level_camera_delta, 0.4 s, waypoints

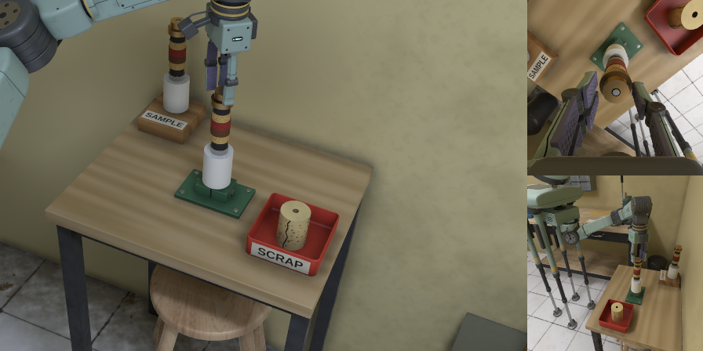R -3 665 1035, 0 100 0, 39 0 -92, 42. Camera 920, 7 64 77, 99 -10 0

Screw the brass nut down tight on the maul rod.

R500488499499500500528
